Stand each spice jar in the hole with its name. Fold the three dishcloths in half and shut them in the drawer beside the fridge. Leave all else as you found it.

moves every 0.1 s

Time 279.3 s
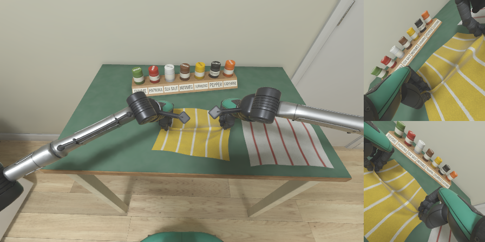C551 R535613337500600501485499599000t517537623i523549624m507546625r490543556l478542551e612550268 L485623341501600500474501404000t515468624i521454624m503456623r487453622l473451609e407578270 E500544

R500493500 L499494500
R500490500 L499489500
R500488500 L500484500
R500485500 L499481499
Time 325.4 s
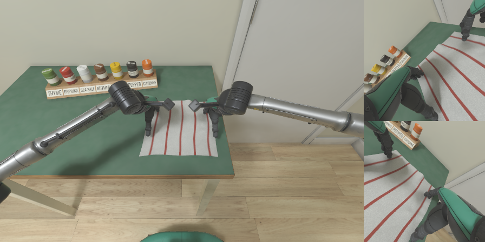C551 R524618343501600494485506599096t515488623i524605625m507607626r490540566l479539560e601556278 L471619343499600495487495401096t515512623i521395624m504393626r488393622l472396602e402577267 E500544

Rt500504501i500496501m500496500 L499500499t500496501i500509501m500504499r500504500l500502502
R499500500501499500500t500509502i500490501m500490500 L499499499501501500500t500491502i500514502m500510500r500509500l500507504
R499499500502499500500t500511501i500489500m500489500 L499499499502501499500t500487501i500515501m500512500r500512500l500509505
R499499500503499500500t500513500m500489500 L498500499502501499500t500487500i500513500m500513500r500511500l500509504
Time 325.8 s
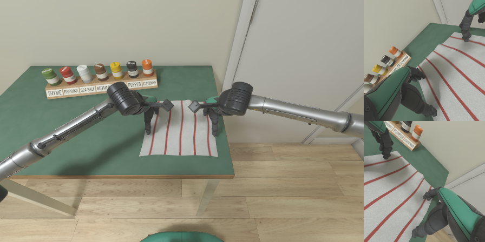C551 R524618344501600496484504599082t515498625i523593626m507597625r490540566l479539560e601556277 L470619343500600497486497401080t515501625i521410626m504404625r488404622l472403606e402577267 E500544

R499499500503498501500t500510500i500493499m500488500 L498500499502502500500t500490500i500511500m500512500r500512500l500510504
R499500500502498501500t500510500i500489500m500488500 L499500499503502500500t500489500i500512500m500512500r500512500l501510502
R499500501502499500500t500512500i500488500m500488500 L499500499t500487500i500505500m500512500r500512500l501511501
Rt500511500i500489500m500489500 L499500499t500489500i500505500m500510500r500510500l500510500
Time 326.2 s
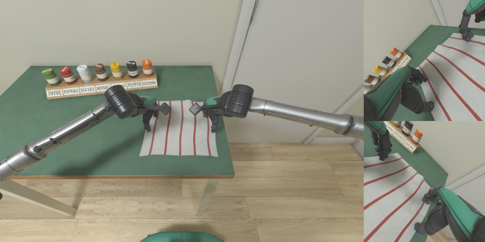C551 R523618344500600500482500598055t515511625i523581625m507582626r490540566l479539560e602556277 L470619343500600500484500401052t515487625i521421625m504419625r488418622l473417609e400577265 E500544

R499499500501500500500t500508500i500495500m500495500 L500500499501500500500t500497500i500503500m500505500r500505500l500504500
Rt500502500i500496500m500496500 Lt500498500m500503500r500503500l500503500
Rt500498500i500499500m500499500 L500499500t500498500i500502500
Rt500506499i500496500m500495499r500500499l500500499 Lt501488498i500506499m500504499
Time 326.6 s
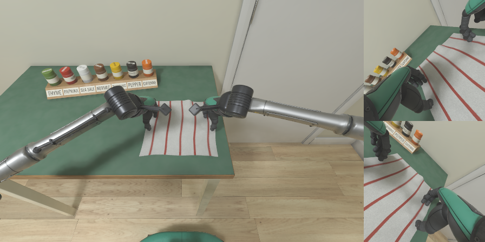C551 R523618344500600500482500598047t515515625i523577625m507577626r490540566l479539560e602556277 L470619343500600501484501401044t515483625i521424626m504423625r488423622l473421609e400577265 E500544

Rt500501500i500499500m500499500r500499500l501500500 Lt500499500i500501500m500501500
Rt500506499i500497499m500497499r500500499 Lt500501500i500499500
Rt500499500i500501500m500501500r500500501
Rm500501500 Li500498500
hold
